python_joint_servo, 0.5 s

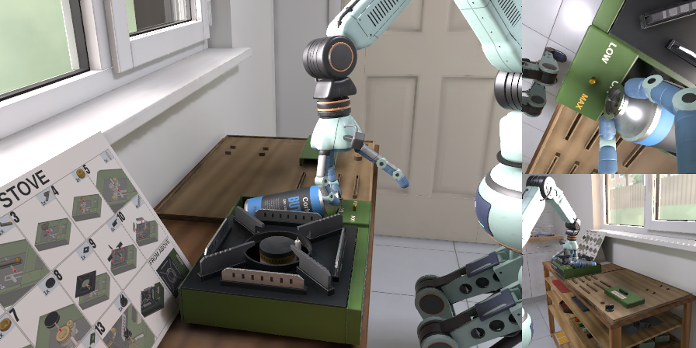R joints -40 25 94 3 54 39, 352 362 106, -12 12 -99, 99 -1 -13, 93, tips 0 -112 126, 25 11 144, -22 11 144. Torso joints 167. Base. Camera 293 1243 497, 22 -90 -37, -97 -22 -3
arm.servo_j([-0.704, 0.438, 1.636, 0.056, 0.941, 0.684])
arm.gripper.move(0.093)
arm.move_thumb(0.000, -0.112, 0.126)
arm.move_index(0.025, 0.011, 0.144)
arm.move_middle(-0.022, 0.011, 0.144)
torso.move(0.167)
base.move(0.000, 0.000, 0.000)

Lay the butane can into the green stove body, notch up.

arm.servo_j([-0.729, 0.490, 1.531, -0.039, 1.046, 0.762])
arm.gripper.move(0.078)
arm.move_index(0.014, 0.010, 0.141)
arm.move_middle(-0.012, 0.007, 0.139)
